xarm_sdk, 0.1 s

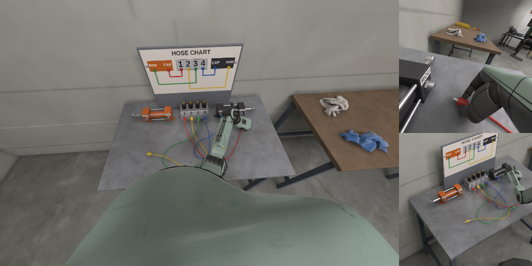R 535 -523 20, 30 -19 -94, -54 -84 0, 5, tips 19 38 148, 21 72 150, 8 52 86, -13 49 76. Base. Head -20 57. Camera 95 -24 831, 51 -19 -84, -35 -94 0
arm.set_servo_cartesian([535.5, -522.6, 19.7, -179.8, -20.7, -32.5])
arm.set_gripper_position(35)
arm.move_thumb(19.1, 38.4, 148.3)
arm.move_index(21.2, 72.3, 149.7)
arm.move_middle(8.2, 52.3, 85.7)
arm.move_ring(-13.3, 48.7, 76.1)
base.move(0.0, 0.0, 0.0)
head.move(-20.3, 57.4)

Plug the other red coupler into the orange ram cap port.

arm.set_servo_cartesian([536.0, -521.8, 33.3, -179.8, -20.7, -32.5])
arm.set_gripper_position(0)
arm.move_thumb(21.2, 57.3, 142.4)
arm.move_index(23.9, 55.8, 144.1)
arm.move_middle(8.2, 52.3, 81.7)
arm.move_ring(-13.3, 48.7, 73.9)
